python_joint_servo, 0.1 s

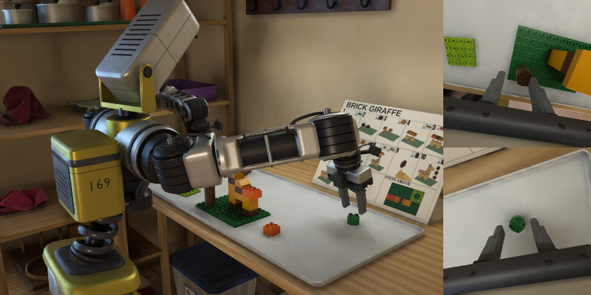R joints 105 39 -115 85 -87 66 46, 558 -221 55, 24 0 -97, -1 -100 0, 46. L joints 99 42 -92 136 -89 89 97, 309 118 94, 13 1 -99, 6 -100 0, 42. Torso joints 317. Base. Camera -346 -1005 549, 52 81 -27, 84 -54 -3
right.servo_j([1.830, 0.675, -2.010, 1.487, -1.524, 1.148, 0.807])
right.gripper.move(0.046)
left.servo_j([1.734, 0.732, -1.606, 2.373, -1.561, 1.550, 1.699])
left.gripper.move(0.042)
torso.move(0.317)
base.move(0.000, 0.000, 0.000)

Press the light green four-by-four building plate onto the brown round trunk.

right.servo_j([1.828, 0.675, -2.011, 1.487, -1.525, 1.146, 0.807])
left.servo_j([1.751, 0.906, -1.625, 2.396, -1.523, 1.550, 1.589])
left.gripper.move(0.054)
